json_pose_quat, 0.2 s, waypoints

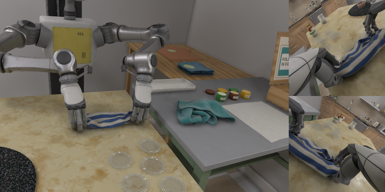R 731 -112 777, 1 9 -100, 100 -7 0, 41, tips 14 21 134, 25 73 136, 7 85 135, -11 70 131. L 762 99 778, -16 -4 -99, -93 34 14, 24, tips 15 -27 134, 25 -66 135, 7 -67 135, -11 -66 131. Base. Camera 1417 -285 1245, -76 48 -44, 48 87 13
{"right": {"position": [0.731, -0.112, 0.777], "rotation": [0.029, -0.732, -0.680, -0.032], "gripper": 0.041, "thumb": [0.014, 0.021, 0.134], "index": [0.025, 0.073, 0.136], "middle": [0.007, 0.085, 0.135], "ring": [-0.011, 0.070, 0.131]}, "left": {"position": [0.762, 0.099, 0.778], "rotation": [0.075, 0.572, -0.816, -0.031], "gripper": 0.024, "thumb": [0.015, -0.027, 0.134], "index": [0.025, -0.066, 0.135], "middle": [0.007, -0.067, 0.135], "ring": [-0.011, -0.066, 0.131]}, "base": [0.000, 0.000, 0.000]}

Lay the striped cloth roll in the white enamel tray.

{"right": {"position": [0.731, -0.112, 0.775], "rotation": [0.031, -0.732, -0.680, -0.030], "gripper": 0.027, "thumb": [0.015, 0.028, 0.134], "index": [0.025, 0.062, 0.135], "middle": [0.007, 0.078, 0.135], "ring": [-0.011, 0.062, 0.131]}, "left": {"position": [0.762, 0.099, 0.776], "rotation": [0.077, 0.572, -0.816, -0.032], "gripper": 0.010, "thumb": [0.016, -0.035, 0.134], "index": [0.025, -0.059, 0.135], "middle": [0.007, -0.061, 0.135], "ring": [-0.011, -0.058, 0.131]}}
